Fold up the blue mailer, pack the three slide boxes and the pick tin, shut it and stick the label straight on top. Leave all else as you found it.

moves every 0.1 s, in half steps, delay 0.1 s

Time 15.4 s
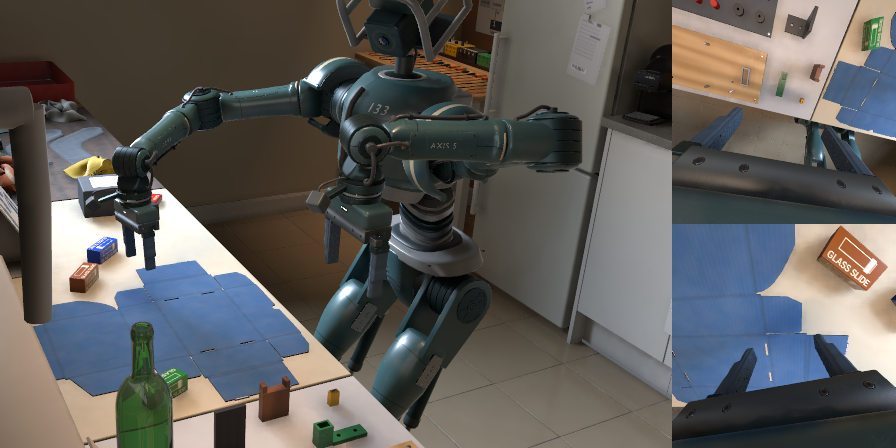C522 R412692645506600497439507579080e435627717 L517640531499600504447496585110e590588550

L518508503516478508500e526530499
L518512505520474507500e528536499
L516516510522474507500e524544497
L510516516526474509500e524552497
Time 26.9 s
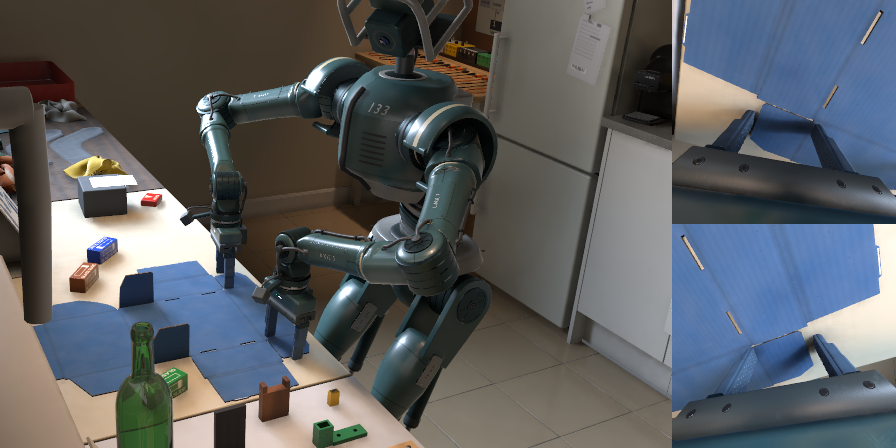C522 R454711667500600493469507595079e440636742 L490712599494600503439494579080e547639547

R500502498
R506502490500500500500 L498504504
R511502482 L494502508502502500500
R511504480500500500500 L492502512500502500500
R508504484502502502500 L492502514498500500500
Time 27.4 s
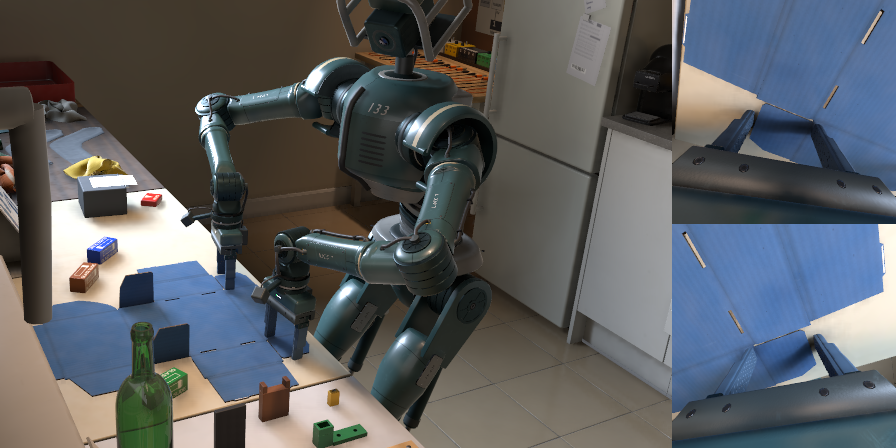C522 R455711666500600494469506595080e440636740 L490712600495600503439495579080e546639548

R508502486508500502500 L492502512496500494500
R508500486514500498500 L492500514496500488500
R508498486514498488500 L492496514504502484500
R510494486507496476500 L492492516513504480500
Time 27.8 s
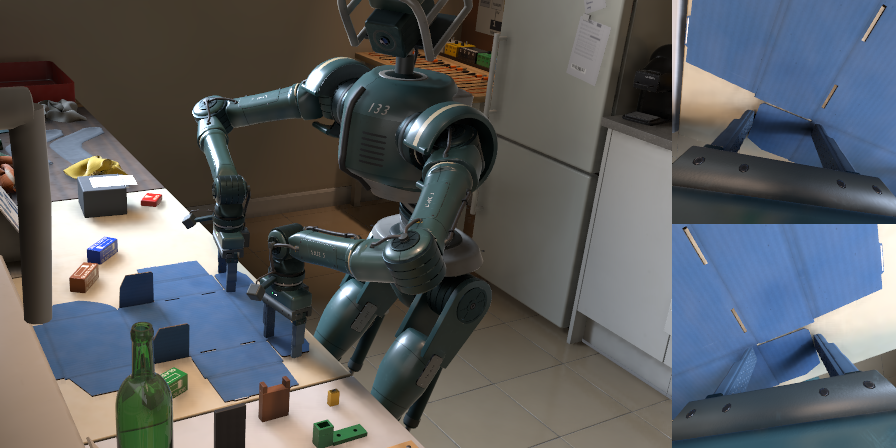C522 R455711665498600501469499595081e438637734 L490712600499600498439501579081e541639549

R514486484503490468500 L495484518523510479500
R516478484501486464500 L495478522529516479500e484488502
R515472482499482462500 L495472524533518481500
R517470481497480462500 L495470526533518481500
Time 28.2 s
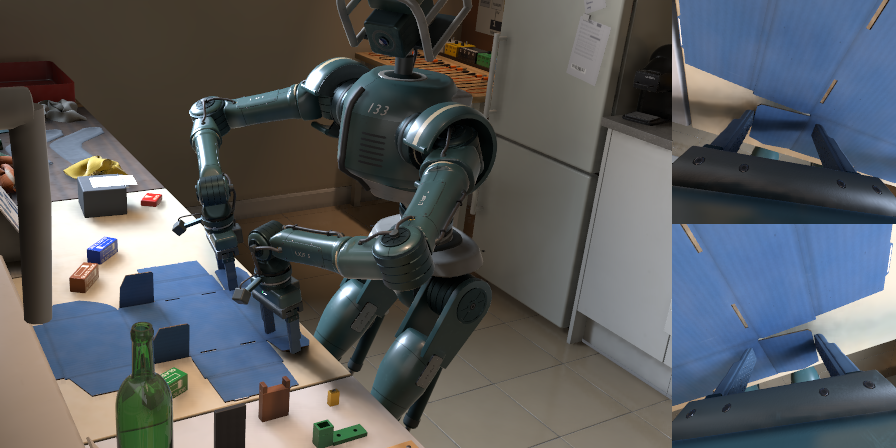C522 R456708665517598511463496593082e437636731 L490709601518598508445504583082e537638550

R517470479497482466500 L493470528529518483500
R517472477497484472500 L491472528524516487500
R517474475495490482500 L489474528518510495500
R515476472492498490500 L485478528514502502500
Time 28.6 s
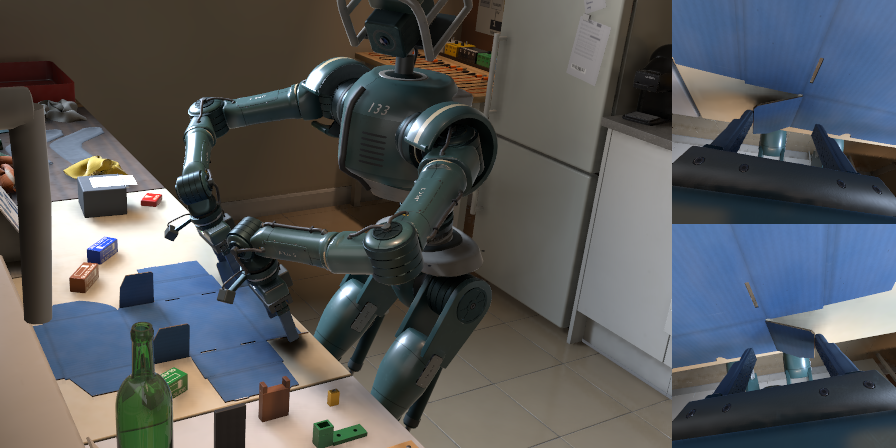C522 R458702663535592516452503588081e437636727 L490703604533592520455497589082e533637552

R515480470490502494500 L485480528510498504500
R513480472490504496488 L485478526508498506488
R511482476490504494500 L485482524510496506500
R509486478488506494479 L487486520512494506473
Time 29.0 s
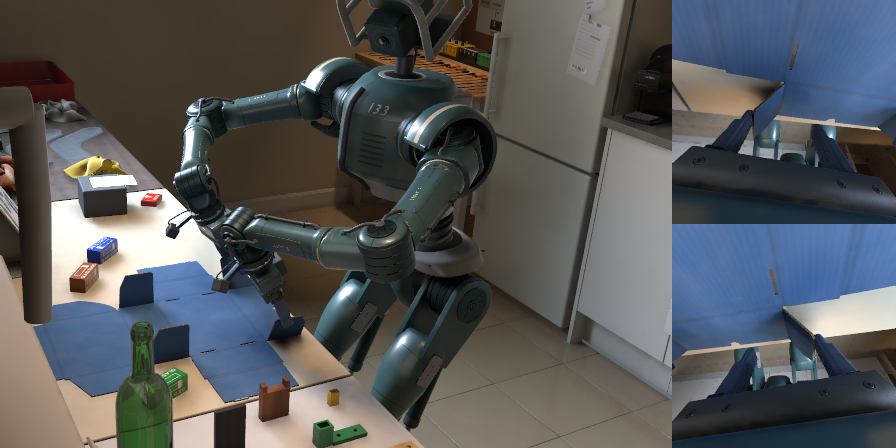C522 R462697657541590512452510587074e437635725 L487698610533590527456489589080e531637553

R507492480486506492500 L489492518514494508500
R509498480486508492478 L489496518514492508475
R509504480486508492500 L489504520514492508500
R509510480484508492483 L489510518516492510484
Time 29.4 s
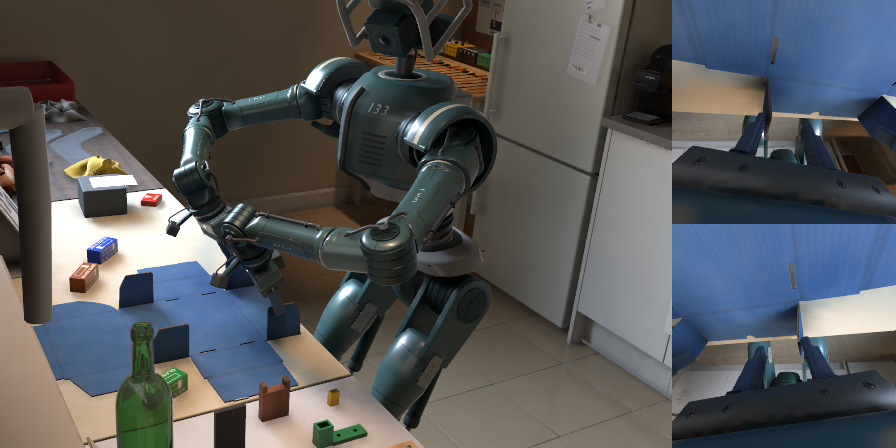C522 R463695653546589502456521588045e437636726 L485696614527589537453479585045e532638553

R509518482482510491500 L489516518518490509500
R511520480480510491500 L489520520518490509500
R511524478480510491500 L489526522518490511500
R511528478482510491500 L489528520518490511500
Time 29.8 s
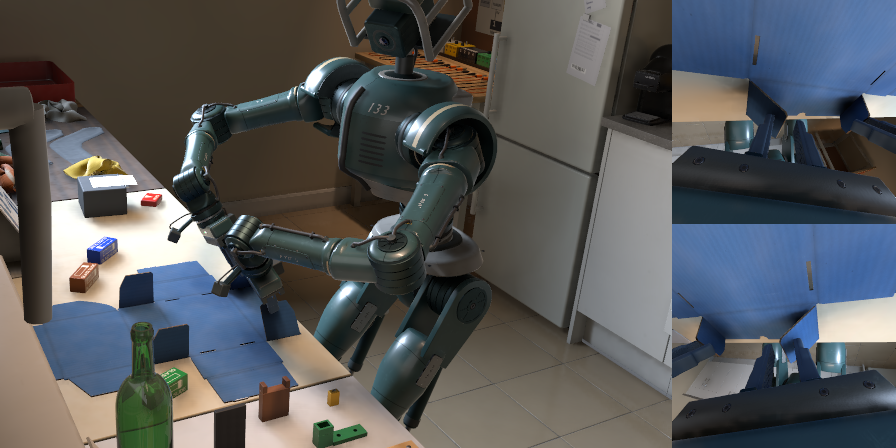C522 R466698648551585487464535587028e439641730 L482699618519585549449466579029e536642552

R509532482488508492500 L489530518514494508500
R508532484494504496500 L490532516
R506528488 L494528512502498500500
R504524494 L498524506
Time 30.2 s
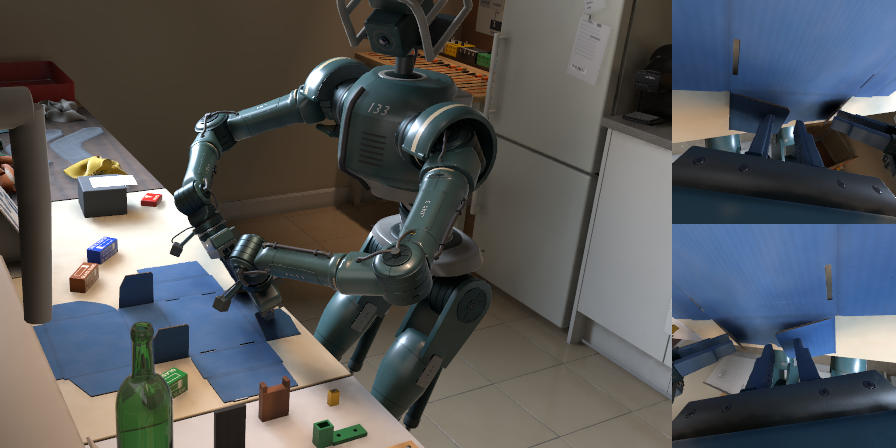C522 R468704644555580477470544585028e441646731 L480705622512581558448455573029e538648554

R502514498 L500514502
hold
hold
R498488504 L504484496
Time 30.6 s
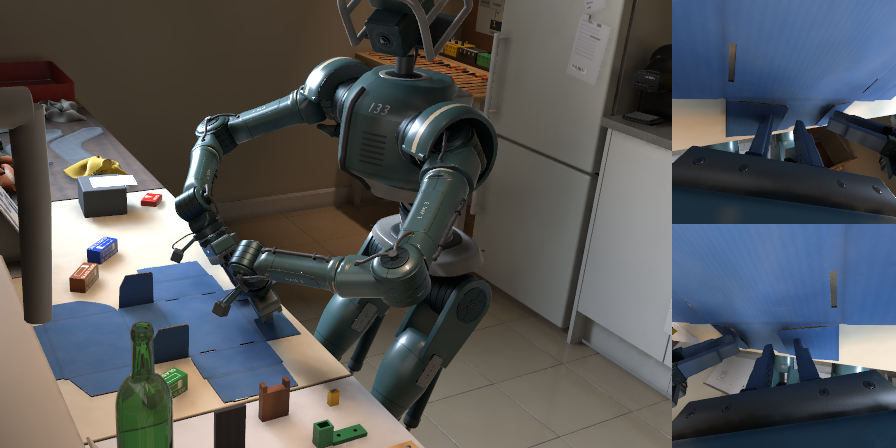C522 R468706644554581477470544585027e441647730 L480707623511580558447455572028e538649555

R494470510502498502500 L508462488496502498500e502472486
R491458518508496504500 L513450478486508494500
R489458522514492508500 L517452471478512489500
R487464526518490509500 L519460465476512487500
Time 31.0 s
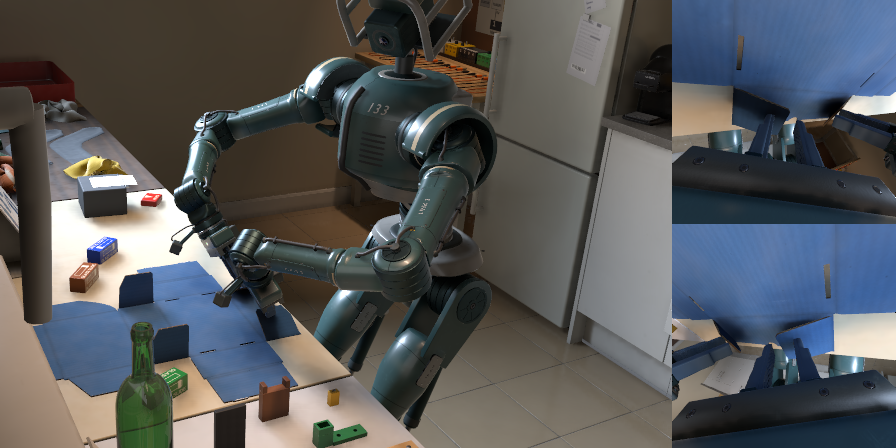C522 R467702645554581478469543585028e440644731 L481702621513582556447458574029e538644553

R485468526520488511500 L519466463478512489540
R478468515518490513500 L513462472488508492540
R472466495514494516540 L505456482496506498540
R465466463509498520540e486464448 L508456486498522506540
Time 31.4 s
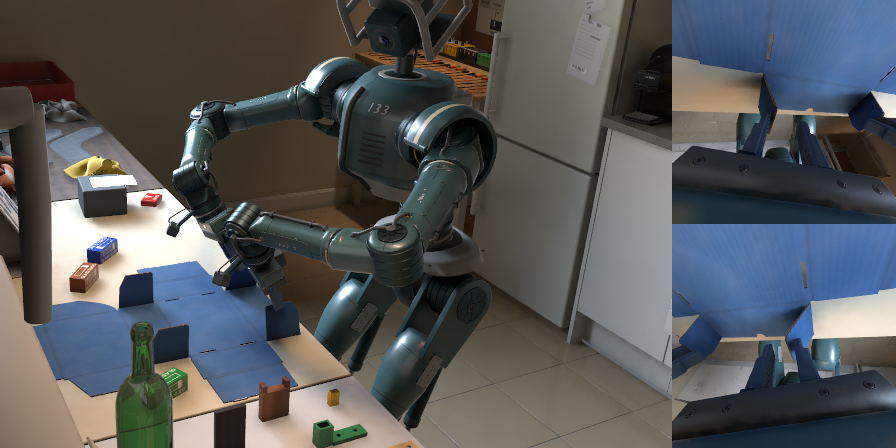C522 R464695650549587493460529587028e438637728 L485694614524588541451475584038e535637551

R458472437505500524540e488464430 L514458490496542514536
R454494423501500526540 L522462491495558520500
R458520425501500526540 L528472493493570524500
R466544443501500526537 L526496495493576526500e498484498
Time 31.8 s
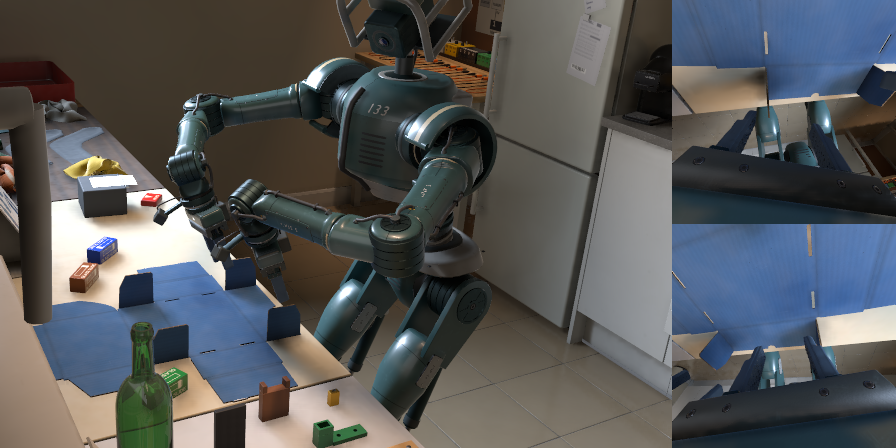C522 R456689641535594499456517588055e435631715 L487684611526591534472474592074e535633550

R475560463501500528500 L520520495493576526500e500496500
R483566480501500528500 L510534496493576526500e498502502
R490562490499502526500 L502538496493576524500
R492552496499502522500 L496536496493576526500
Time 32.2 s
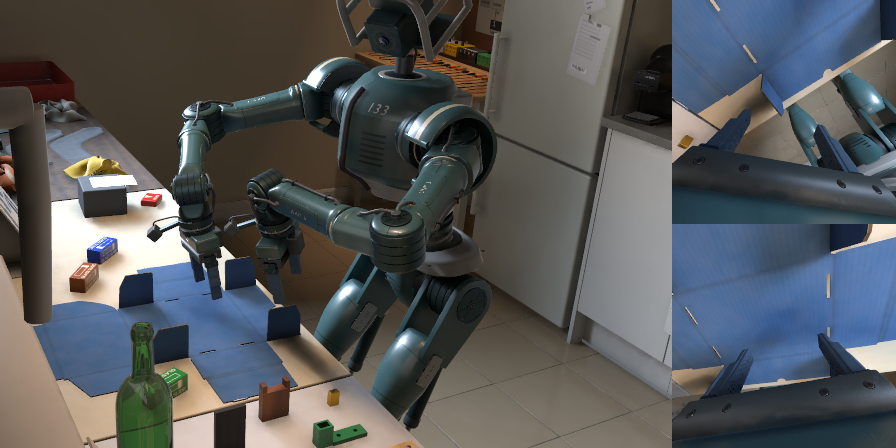C522 R449700630514599500453506588095e437633704 L492686610519597513536480591088e535631550

R496542498500500516500 L494532496495576526500
R498534500500500510500 L496530496495570524500
R498528502500500506500 L496526498495558520500
R500522500 L498522500496534512500
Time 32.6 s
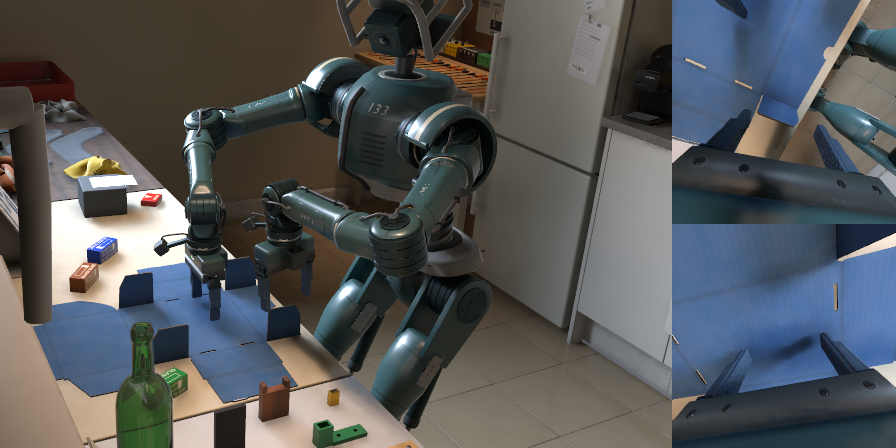C522 R448709630502600500453500588096e439636702 L491693609505600502580495559088e536633550

R500520500 L498518500
R500524500 L498516498
R500530502 L498514498
hold
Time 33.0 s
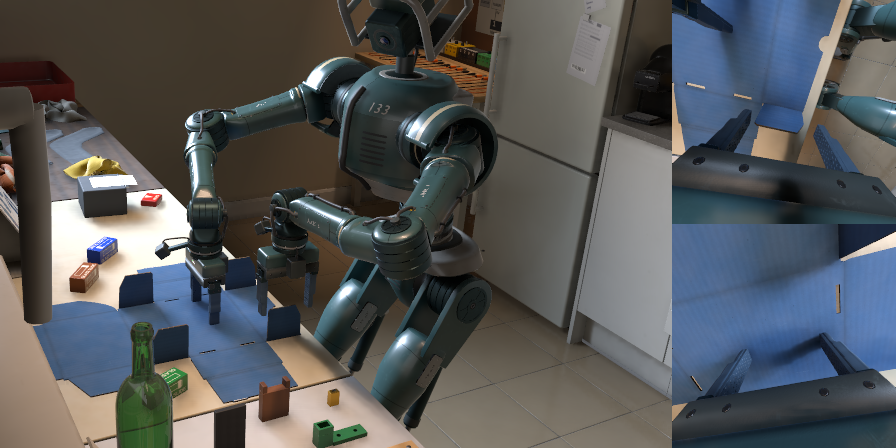C522 R448711630500600500453500588096e439637702 L491697609500600500589500546088e536634550

R502532502
hold
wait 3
L496502496
hold
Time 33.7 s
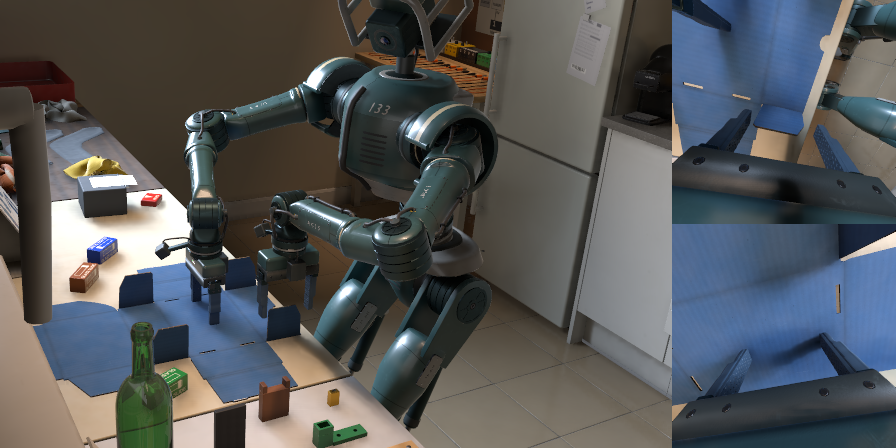C522 R448711630500600500453500588096e439637702 L491698609500600500589500547088e537635550

hold
hold
L482498489
L465494479
L461492477
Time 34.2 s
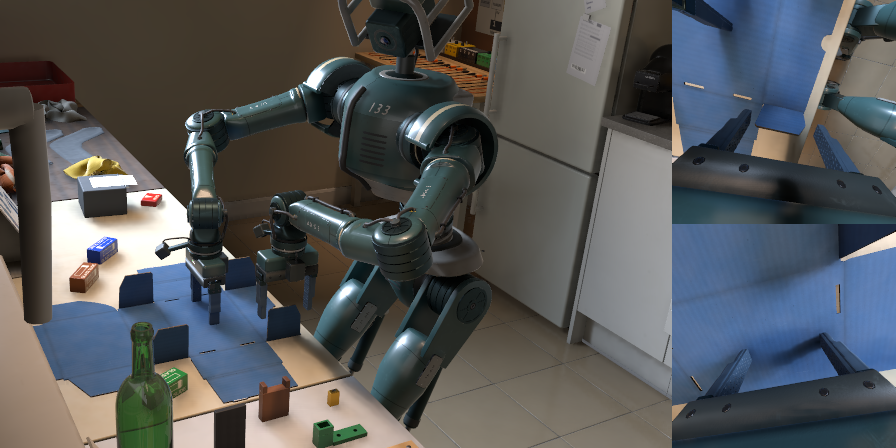C522 R448711630500600500453500588096e439637702 L489698608500600500589500547088e536634550

L467492481
L469490483e490484500
L469492483
R502532502 L467494481
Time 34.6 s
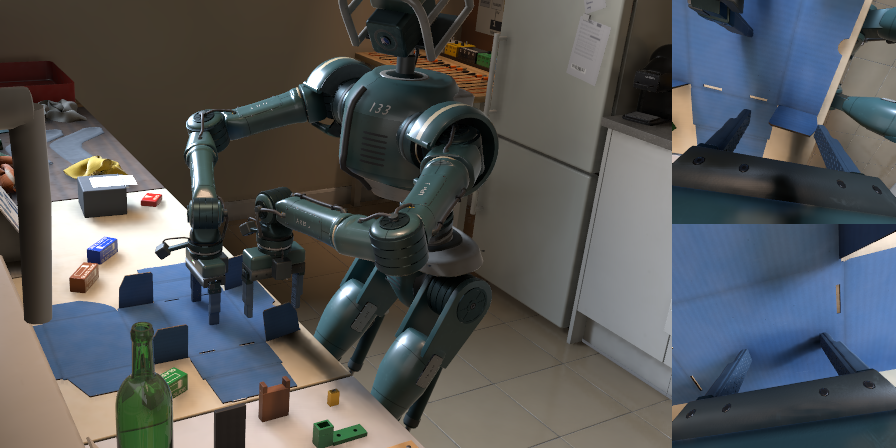C522 R448711629500600499454500589096e439637701 L484695605501600501589499546089e534632550

L465494479
L461494477
L459496477
L457498475496500508500
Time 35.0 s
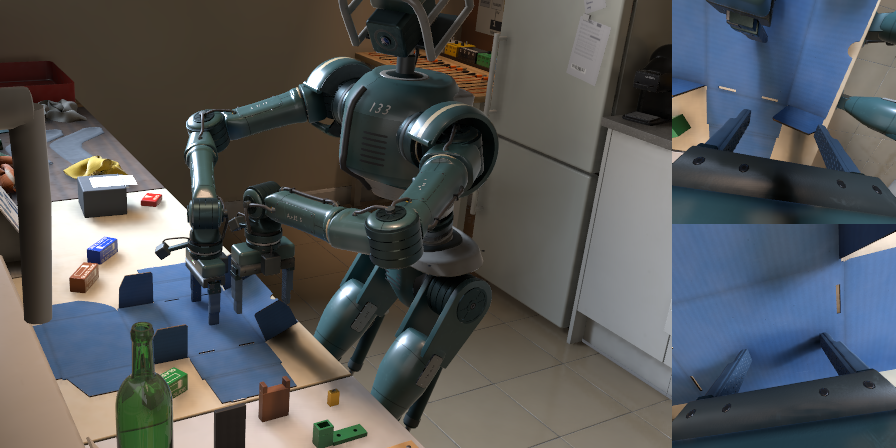C522 R448711629500600499454500589096e439637701 L479692602502600502589497546089e532630550

L453500473494500512500
L451504471492500514500
L451510471490500514500
L453516473490500516500
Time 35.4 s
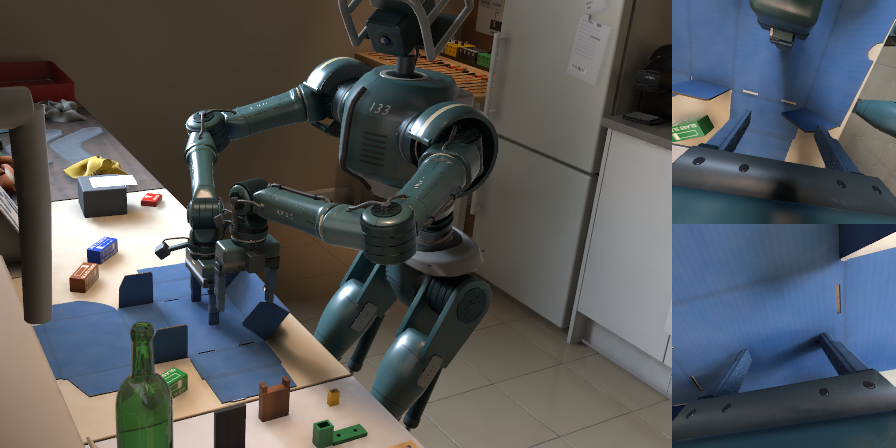C522 R448711629500600500454500589096e439637701 L472690599498600500589502546088e530629551

L455524475490500516500
L463530479492500514500
L478530485494500510500
L506512500498500500500
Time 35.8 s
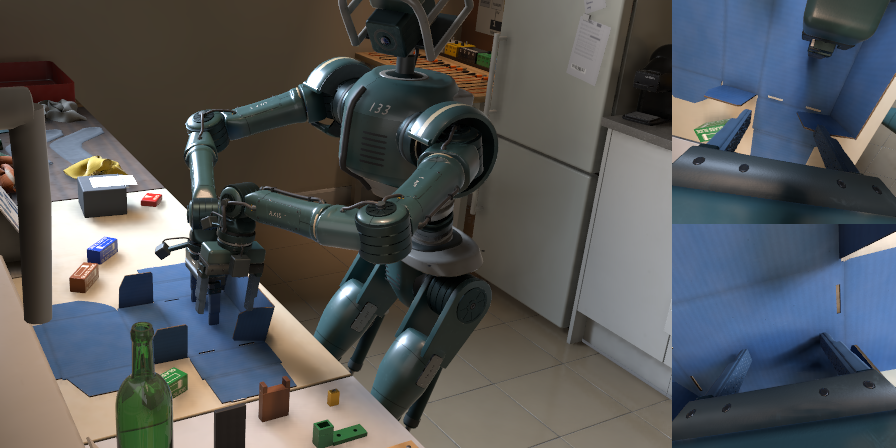C522 R448711629500600500454500589096e439637701 L461691594487599494588514546087e529629552

L524490509502500494500
L496474496504500492500
L451464471504500494500
L419476456504500494500e457478523
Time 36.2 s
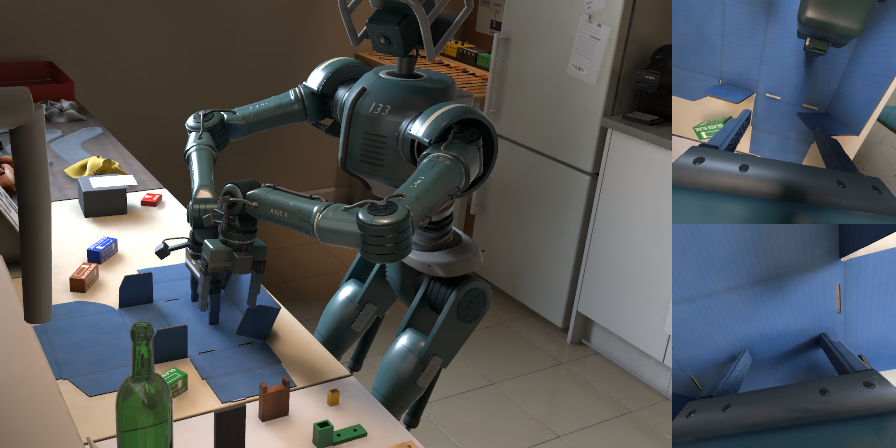C522 R448711629500600500454500589096e439637701 L462688594490599495588511546088e528628552

L409502453504500494500
L413528455504500494500
L427548462504500494500
L453564475502500494500
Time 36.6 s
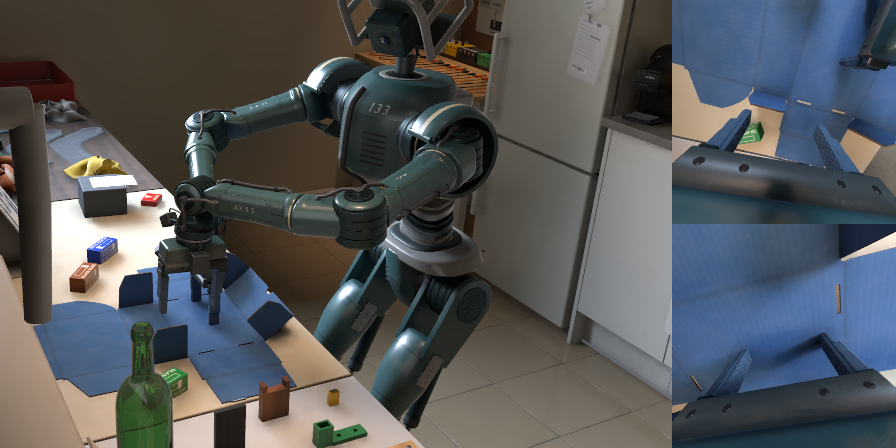C522 R448711629500600500454500589096e439637701 L445687585495600498588505546088e518627559

L478574487502500494500
L492574494502500496500
L498562498
L498538498
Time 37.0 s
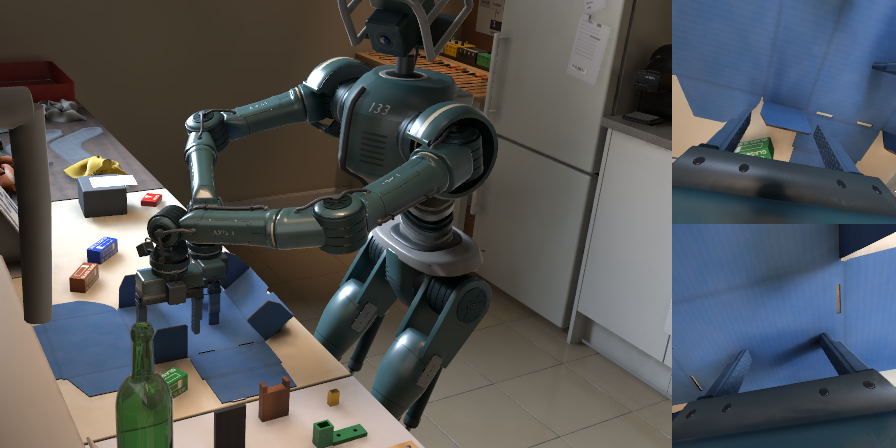C522 R448711629500600500454500589096e439637701 L439700581500600501589500547088e512633566

L498516498
hold
L498504500500500498500
hold
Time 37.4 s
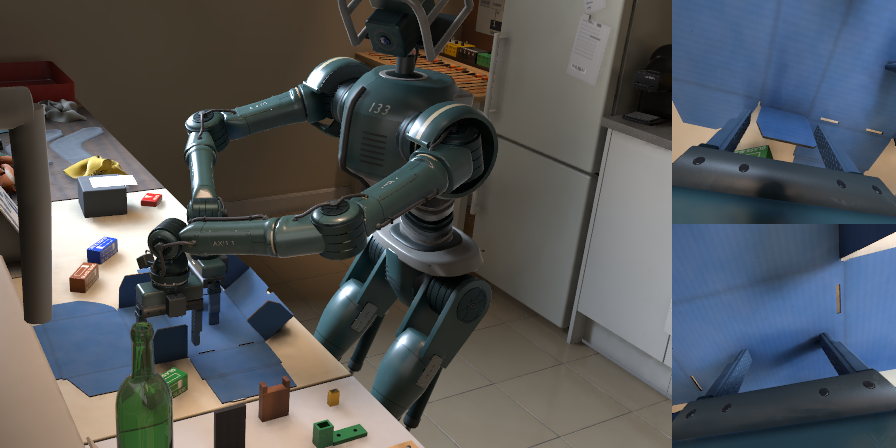C522 R448711629500600500454500589096e439637701 L439705581499600500589501547088e512635567

hold
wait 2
L498504498
L498506498
hold
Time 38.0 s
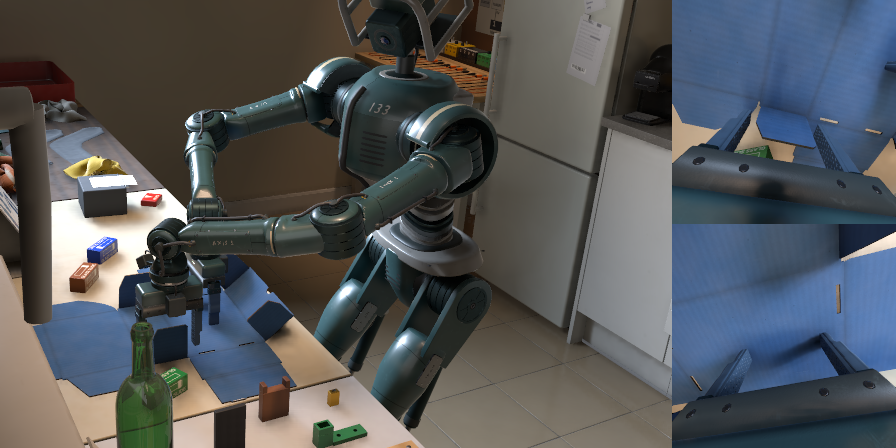C522 R448711629500600500454500589096e439637701 L439705582500600500589500547088e511635568

hold
hold
L506498506500502500500
L514490512
L516484510502502498500
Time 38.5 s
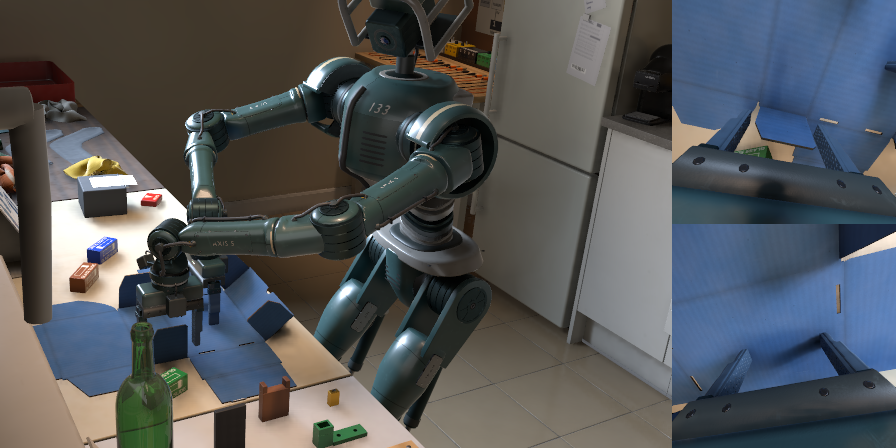C522 R448711629500600500454500589096e439637701 L439705582500600500589500546088e512635567

L514482508504500496500
L514482508504500492500e504482492
L516482510504500490500
L518482509506500488500
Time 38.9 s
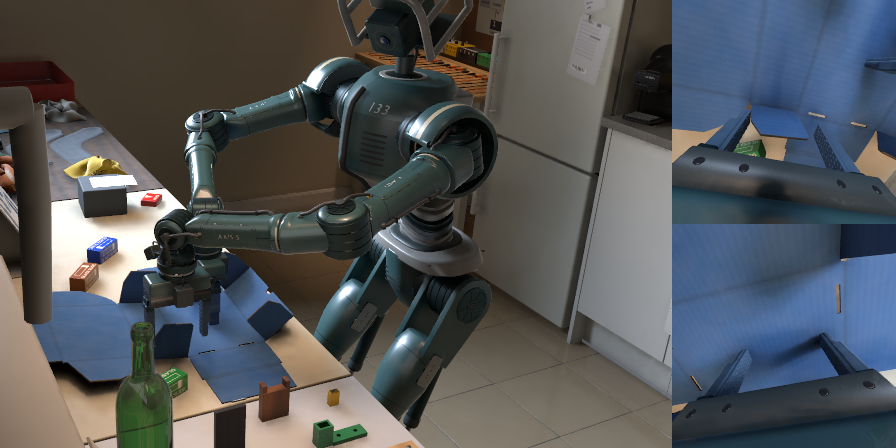C522 R448711629500600500454500589096e439637701 L443700584501600501589498546089e513633564

L520480511508500488500
L524480513508502488500
L526478515508502486500
L533478517509500482500
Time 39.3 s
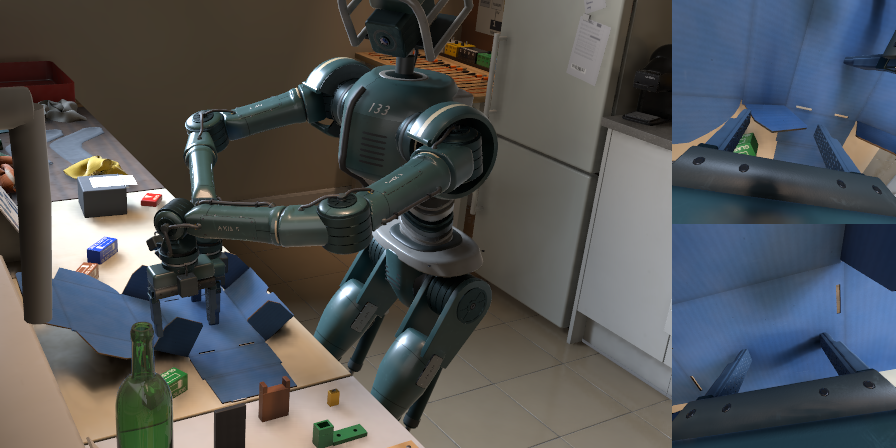C522 R448711629500600500454500589096e439637701 L446695586508600505589491545089e514631563

L537480519509500480500
L543484523509500482500
L545490525508500484500
L547498525508500488500
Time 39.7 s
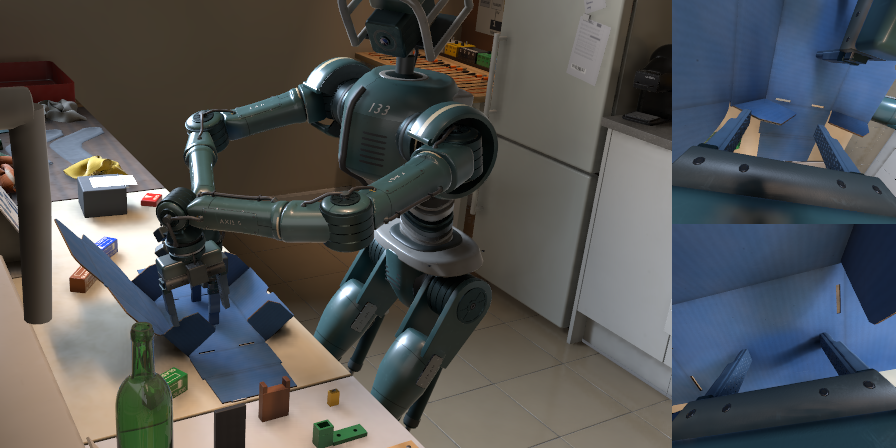C522 R448711629500600500454500589096e439637701 L453690590518598510587479545088e515630562

L547506525506500490500
L545514523504500492500
L539520519504500492500
L526522513
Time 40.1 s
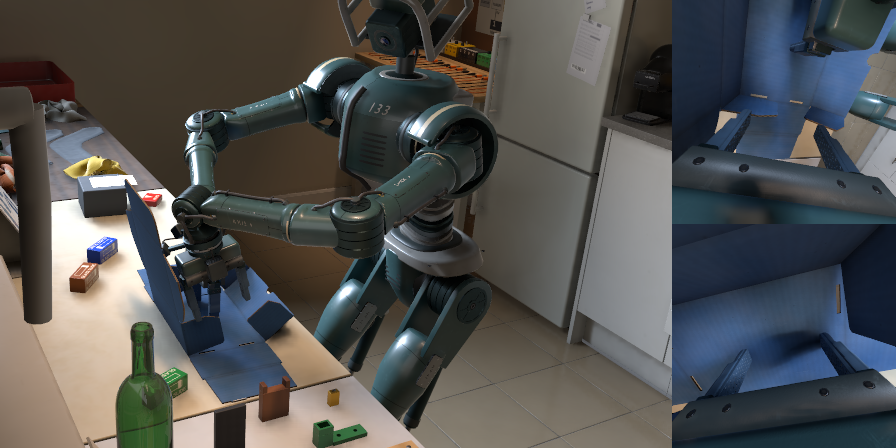C522 R448711629500600500454500589096e439637701 L463690594523596512586474544088e519631559

R502522504502500500460 L514522508
R502480506502500500460 L508520504
R504428512500506500460
R507390522492546502465
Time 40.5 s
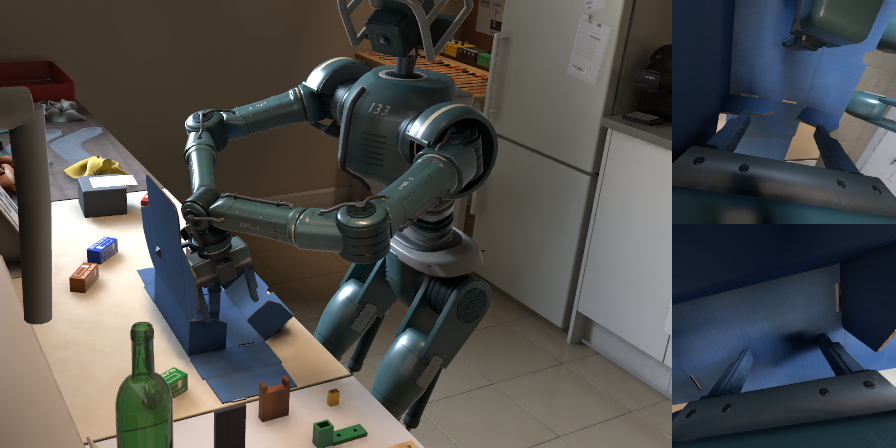C522 R448711629499600500454500589090e439636702 L465691596523597513586474544088e521632558

R511390542486588504500
R516410564482610505500
R522428575482616505500
R528460581482618505500
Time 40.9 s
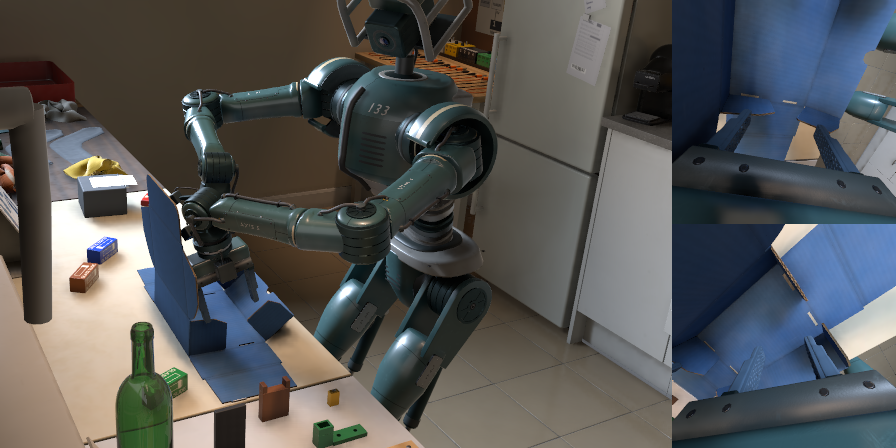C522 R451688638495600492504508600055e435627715 L465691596523597513586474544088e521632558

R532490581484614504500
R532526569486604504500
R526548549488588504500
R503540520492554502500 L508518504504502492500
